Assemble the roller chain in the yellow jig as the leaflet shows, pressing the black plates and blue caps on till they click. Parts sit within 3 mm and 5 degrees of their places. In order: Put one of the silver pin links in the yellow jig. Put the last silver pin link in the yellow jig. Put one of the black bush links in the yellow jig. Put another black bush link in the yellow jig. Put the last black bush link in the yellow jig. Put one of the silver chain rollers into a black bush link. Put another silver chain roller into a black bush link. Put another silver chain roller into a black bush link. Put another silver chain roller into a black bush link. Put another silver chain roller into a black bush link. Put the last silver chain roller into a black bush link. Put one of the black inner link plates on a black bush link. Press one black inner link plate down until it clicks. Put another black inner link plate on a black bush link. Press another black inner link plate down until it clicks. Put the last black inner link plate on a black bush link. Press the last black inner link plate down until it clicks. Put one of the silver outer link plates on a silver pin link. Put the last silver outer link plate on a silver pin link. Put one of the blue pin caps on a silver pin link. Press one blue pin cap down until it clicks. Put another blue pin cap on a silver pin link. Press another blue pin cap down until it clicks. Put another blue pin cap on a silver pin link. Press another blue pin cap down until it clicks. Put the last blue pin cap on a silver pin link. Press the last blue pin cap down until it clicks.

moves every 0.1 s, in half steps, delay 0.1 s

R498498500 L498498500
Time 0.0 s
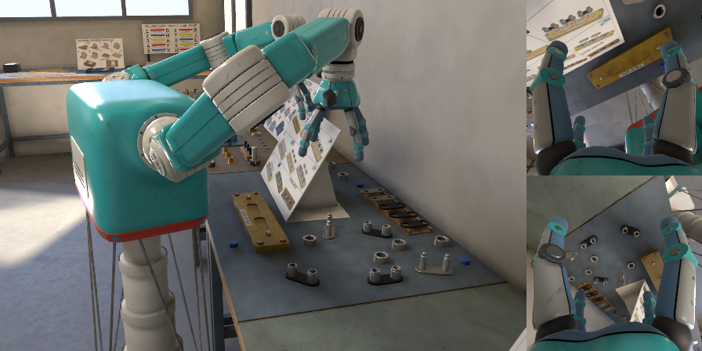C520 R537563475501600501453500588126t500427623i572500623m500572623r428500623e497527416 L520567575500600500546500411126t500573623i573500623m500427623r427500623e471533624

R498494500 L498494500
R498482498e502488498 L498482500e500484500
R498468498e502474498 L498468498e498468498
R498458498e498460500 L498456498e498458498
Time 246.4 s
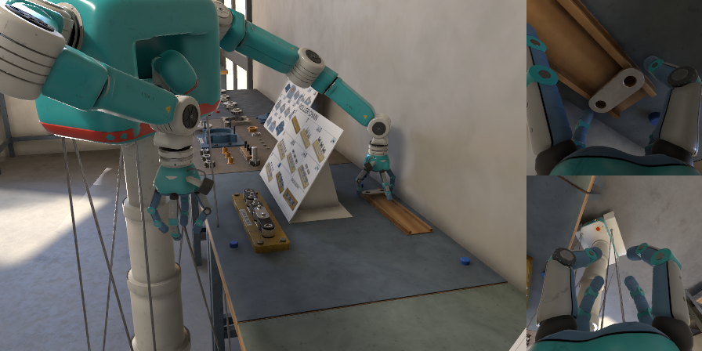C520 R465596456500600500400500505045t500471623i529500623m500529623r471500623e427512403 L593642613500600500403500474092t500553623i595500610m500447623r406500611e535546624

Lm500512500
Lt500492500m500505500
Lt500501500m500507499
Lt500491499i499500500m500521497r504500503
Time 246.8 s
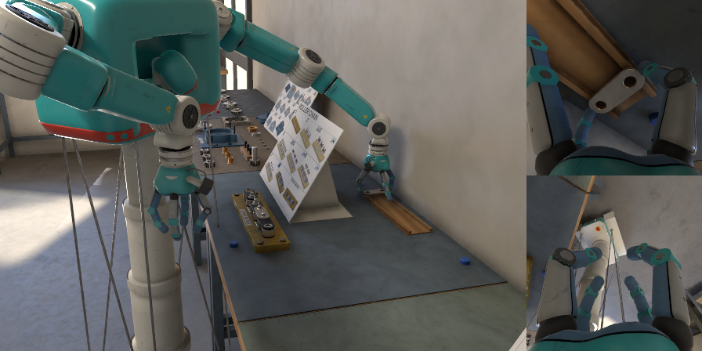C520 R465596456500600500400500505045t500471623i529500623m500529623r471500623e427512403 L593642613500600500403500474079t500545623i594500610m500453623r404500609e535546624

Lt500481496i497500503m500534491r505500504
Lt500477495i495500504m500534490r505500504
Lt500472494i495500504m500535489r505500504
Li495500503r505500504
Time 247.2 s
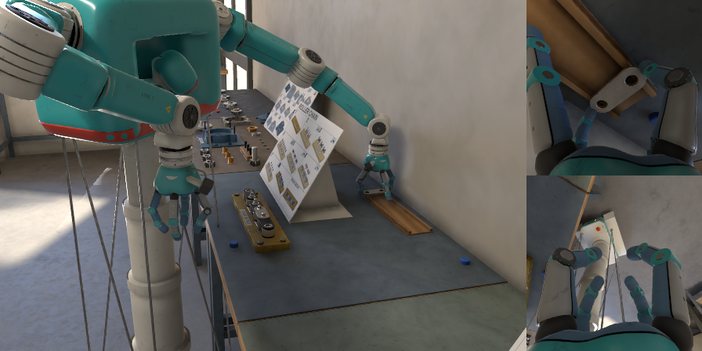C520 R465596456500600500400500505045t500471623i529500623m500529623r471500623e427512403 L593642613500600500403500474076t500546623i591500613m500457623r408500612e535546624

Li496500503r505500504
Lt500474494i497500502m500536489r506500504
Li495500503r506500504
L500492500i497500502r506500504
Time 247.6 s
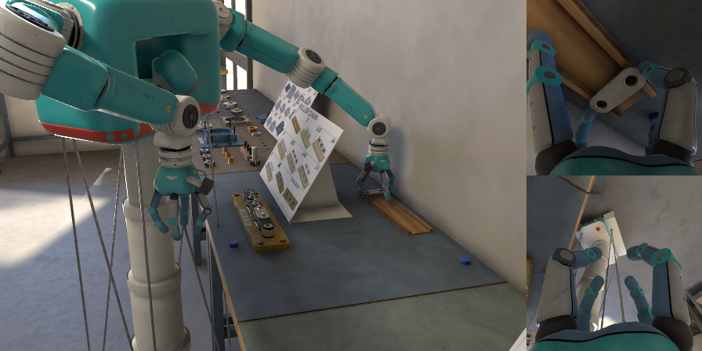C520 R465596456500600500400500505045t500471623i529500623m500529623r471500623e427512403 L593642613500600500403500474076t500546623i586500617m500456623r413500616e535546624

L499468497i498500501r506500503
L496442492500498500500i498500501
L487426472500492500500
L475424444500484500500i498500501r503500501
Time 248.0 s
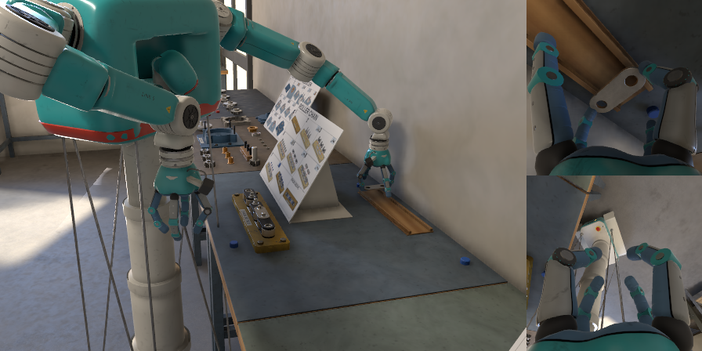C520 R465596456500600500400500505045t500471623i529500623m500529623r471500623e427512403 L593636612500600500404500474076t500546623i583500619m500456623r420500620e536540628

L467446420500476500500i498500501r504500502
L461472406500472500500
L460488399500472500500i498500501
L459494396500472500500
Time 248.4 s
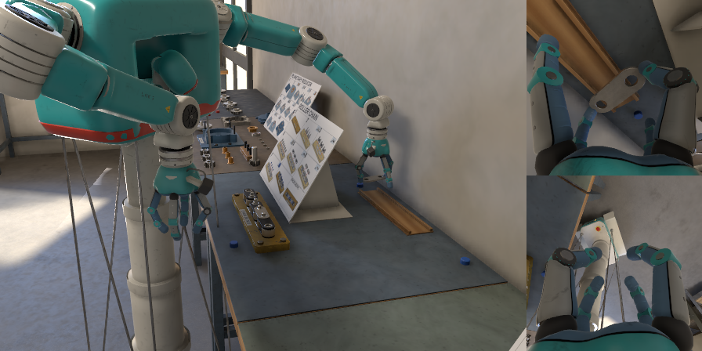C520 R465596456500600500400500505045t500471623i529500623m500529623r471500623e427512403 L587624596501600501409501459076t500546623i580500620m500456623r424500622e538530631

L455498399499470502500e514502454
L453496400497470501500i498500501
L448494403498470499500
L440494406500470500500
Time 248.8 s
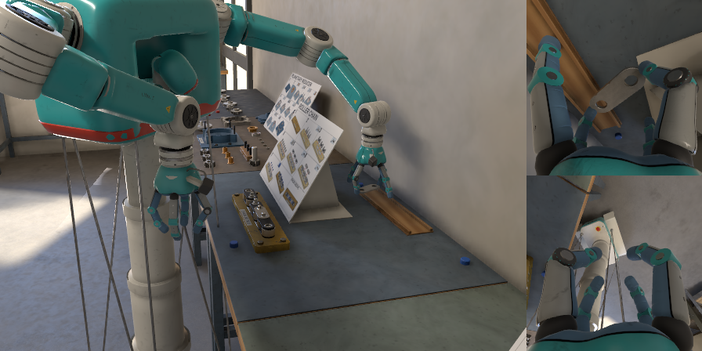C520 R465596456500600500400500505045t500471623i529500623m500529623r471500623e427512403 L578624574500600500420500440076t500546623i579500621m500456623r425500622e541531622

L434492413500470500500
L427492419500468500500
L421490425500468500500
L413490433500470500500
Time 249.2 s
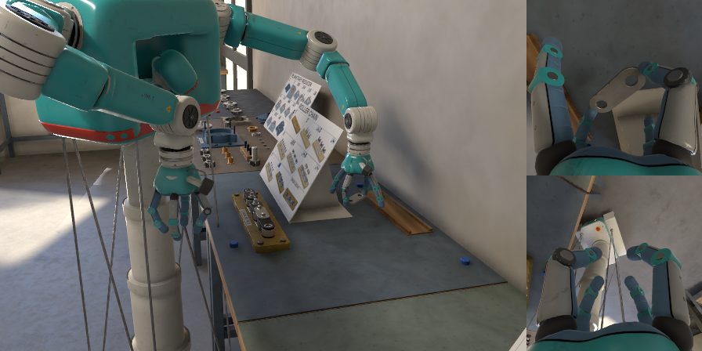C520 R465596456500600500400500505045t500471623i529500623m500529623r471500623e427512403 L564623554500600500436501423076t500546623i578500621m500456623r425500622e543533612

L407490439500470500500
L404490449500468500500
L398490470500464500500
L394494498499460502500
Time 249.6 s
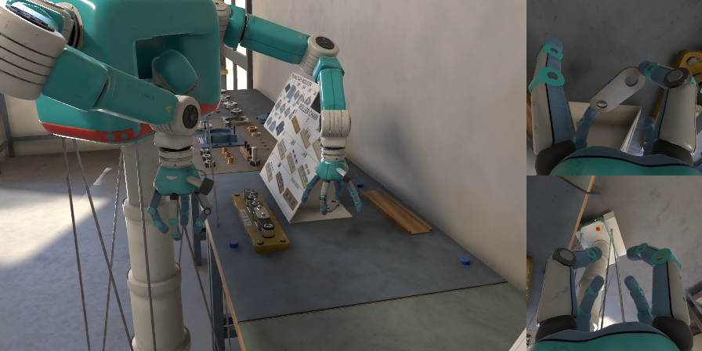C520 R465596456500600500400500505045t500471623i529500623m500529623r471500623e427512403 L545622540501600501455501411076t500546623i578500621m500456623r425500622e543536604

L399498532499460502500
L411500560500464500500e491516543
L424502577500466500500e488512557
L429502587502468501500
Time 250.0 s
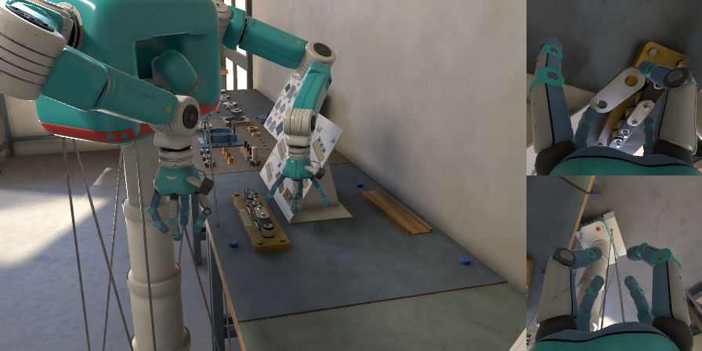C520 R465596456500600500400500505045t500471623i529500623m500529623r471500623e427512403 L524622545500600500482500402076t500546623i578500621m500456623r425500622e541540609

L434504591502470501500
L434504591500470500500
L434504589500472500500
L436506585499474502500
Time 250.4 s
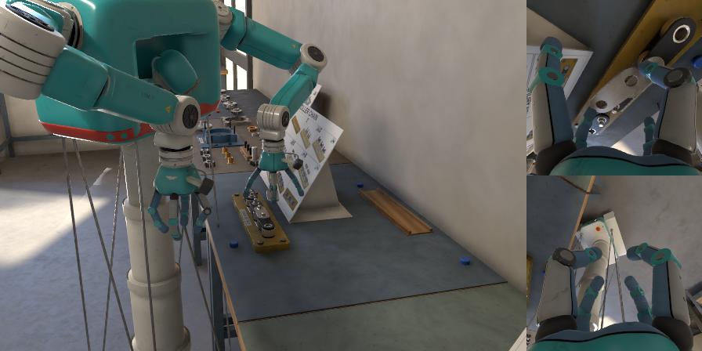C520 R465596456500600500400500505045t500471623i529500623m500529623r471500623e427512403 L509623564500600501505500400076t500546623i578500621m500456623r425500622e536543625

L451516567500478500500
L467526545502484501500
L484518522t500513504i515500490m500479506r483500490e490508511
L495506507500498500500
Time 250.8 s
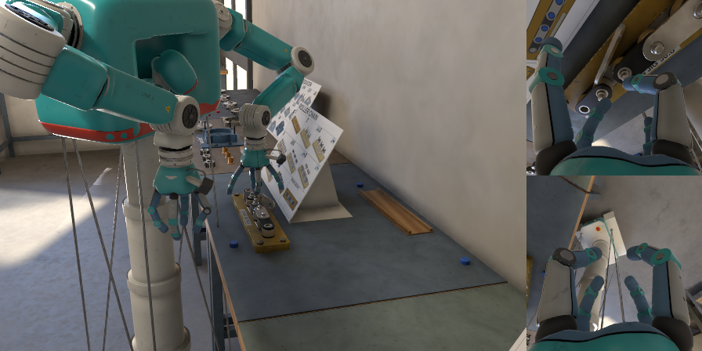C520 R465596456500600500400500505045t500471623i529500623m500529623r471500623e427512403 L498627578500600500521500402020t500521618i578500621m500489614r425500622e528546638

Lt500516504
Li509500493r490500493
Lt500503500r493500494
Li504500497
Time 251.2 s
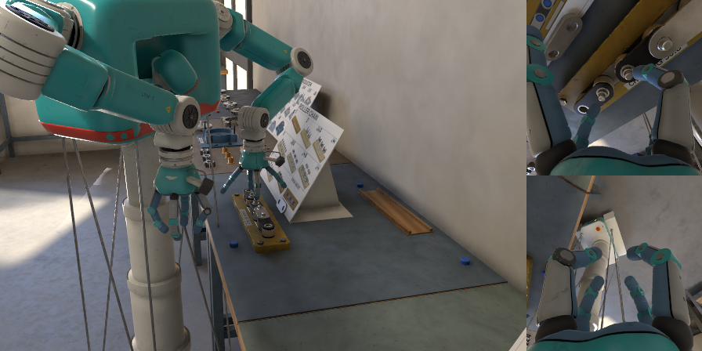C520 R465596456500600500400500505045t500471623i529500623m500529623r471500623e427512403 L497628579500600500522500403063t500538623i592500612m500462623r408500612e528546638

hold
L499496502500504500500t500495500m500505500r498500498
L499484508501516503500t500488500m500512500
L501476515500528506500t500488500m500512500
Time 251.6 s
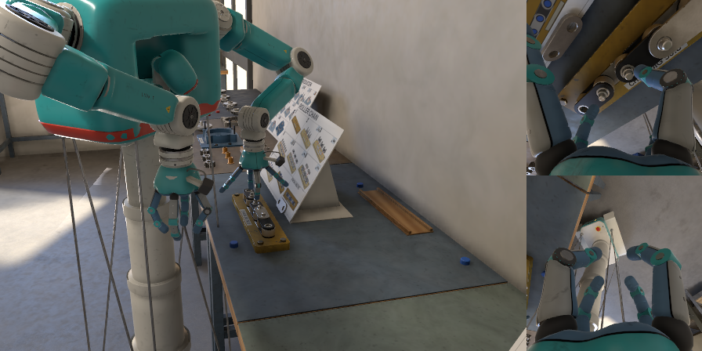C520 R465596456500600500400500505045t500471623i529500623m500529623r471500623e427512403 L497628579500600500521500402065t500539623i596500608m500461623r406500610e528546638

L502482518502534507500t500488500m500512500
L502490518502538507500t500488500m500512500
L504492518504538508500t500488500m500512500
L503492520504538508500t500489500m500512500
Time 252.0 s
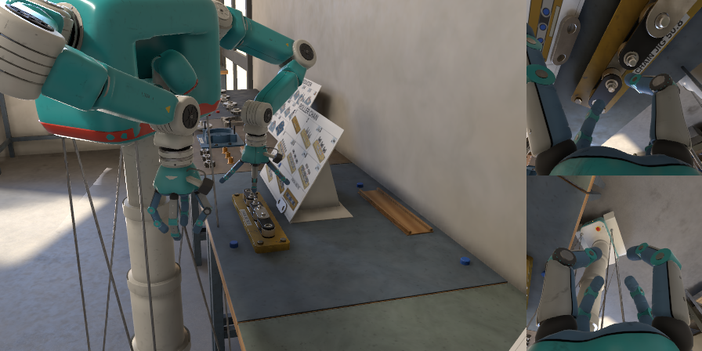C520 R465596456500600500400500505045t500471623i529500623m500529623r471500623e427512403 L497624583495600502497502400036t500524623i596500609m500475623r406500610e531540639

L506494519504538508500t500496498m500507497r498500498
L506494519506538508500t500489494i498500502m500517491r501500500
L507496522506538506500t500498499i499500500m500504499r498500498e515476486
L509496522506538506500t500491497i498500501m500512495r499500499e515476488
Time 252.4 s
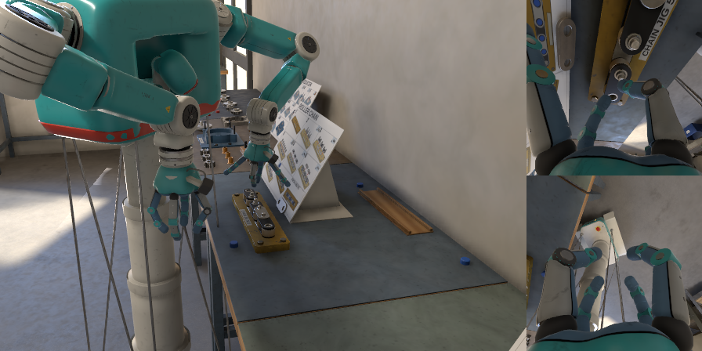C520 R465596456500600500400500505045t500471623i529500623m500529623r471500623e427512403 L499623587491599508468504405013t500514621i596500609m500487621r407500611e533535639

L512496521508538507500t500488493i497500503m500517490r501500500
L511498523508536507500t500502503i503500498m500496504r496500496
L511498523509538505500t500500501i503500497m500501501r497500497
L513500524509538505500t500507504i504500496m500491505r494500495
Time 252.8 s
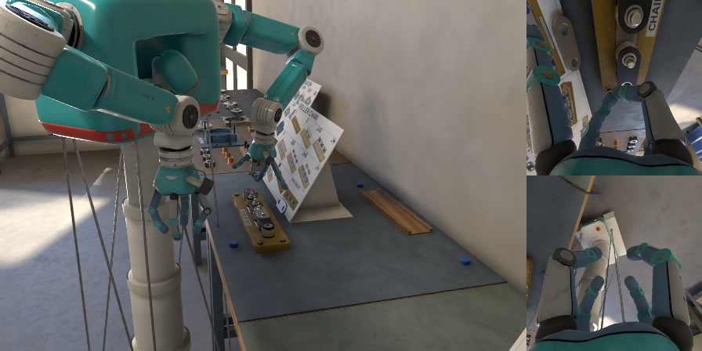C520 R465596456500600500400500505045t500471623i529500623m500529623r471500623e427512403 L501623592489598516442507419000t500507619i592500612m500497618r410500614e536530636

L515502522511538506500t500504502m500493503r493500494
L515504522511536504500r494500495
L515506522512536502500r497500498
L516510521510534501500
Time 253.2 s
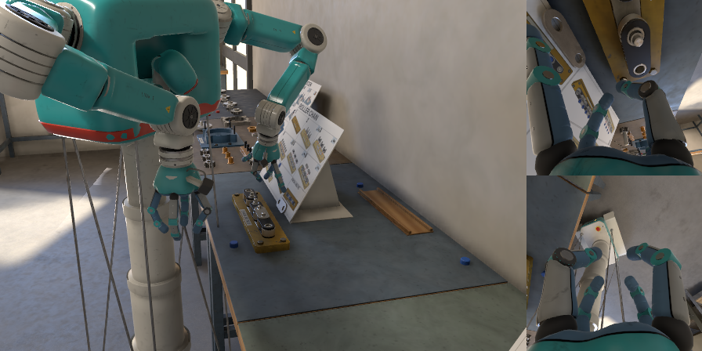C520 R465596456500600500400500505045t500471623i529500623m500529623r471500623e427512403 L504624597491596527421510439010t500512623i593500612m500489622r404500609e538529633

L515512518510530501500
L512514515508526501500
L512516513506522500500
L511516510506516500500
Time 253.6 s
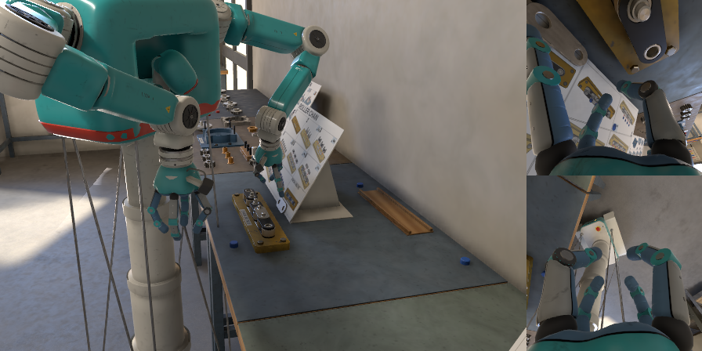C520 R465596456500600500400500505045t500471623i529500623m500529623r471500623e427512403 L508627602497594535409512460012t500513623i593500612m500487623r404500609e539530629

L506510506504510499500
hold
hold
L498498499
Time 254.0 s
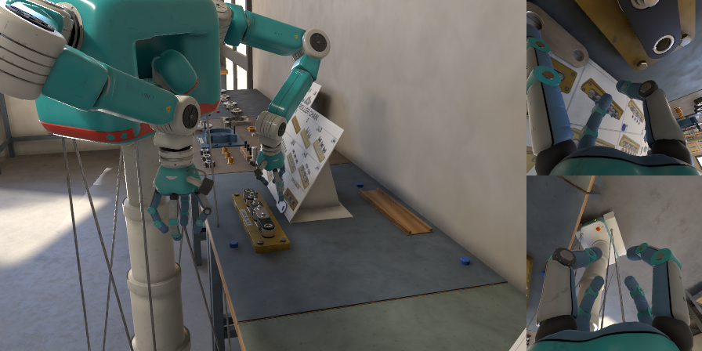C520 R465596456500600500400500505045t500471623i529500623m500529623r471500623e427512403 L509629603500592538406514468012t500513623i593500612m500487623r404500608e539532627

L497508497
L495518496e502514484
L495522496
L497520497
